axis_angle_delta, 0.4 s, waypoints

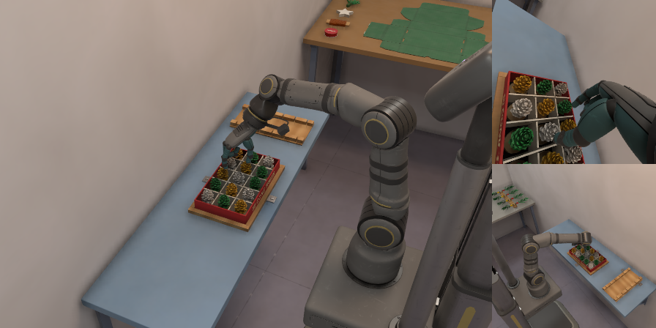R 448 -37 104, 0 0 -100, 70 71 0, 32, tips 12 8 105, 12 71 106, 5 36 61. Base. Camera 13 876 966, 31 -69 -65, -91 -41 0

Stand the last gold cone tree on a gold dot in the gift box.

position: 0.0 -10.2 3.5; rotation: -0.39 0.91 -0.15 0.1; gripper: 3.3; thumb: 0.0 -0.1 0.0; index: 0.0 0.0 0.0; middle: 0.0 0.1 0.1
base: 0.0 0.0 0.0
